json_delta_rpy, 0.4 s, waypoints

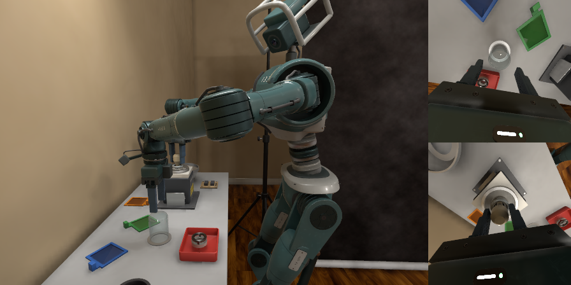R 452 -1 173, 0 -1 -100, -88 48 0, 40. L 449 269 119, 0 1 -100, 3 -100 -1, 70. Base. Camera 220 909 425, 9 -98 -19, -100 -9 -1

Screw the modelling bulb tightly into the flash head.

{"right": {"position": {"x": -0.3, "y": -0.4, "z": 0.3}, "rotation": {"roll": 0.4, "pitch": 0.4, "yaw": 54.6}}, "left": {"position": {"x": -0.1, "y": -0.2, "z": -0.2}}}
